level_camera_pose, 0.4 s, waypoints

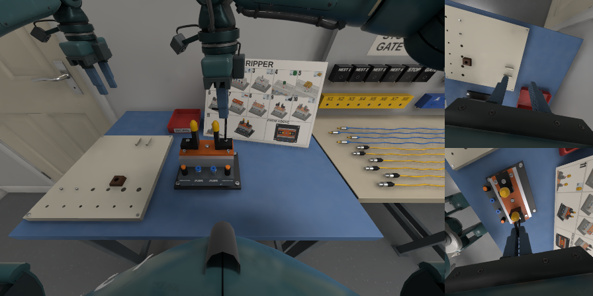R 3 175 314, 6 100 0, 14 -1 99, 4. L -359 176 470, 0 100 0, 0 0 100, 43. Base. Head 0 43. Camera 1245, 0 68 73, 100 0 0
R501544328506600500514499599004 L410544367500600500500500600043 B500500500 E500500

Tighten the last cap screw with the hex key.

R502545329503600494586500550000 L410544368500600500500500600043
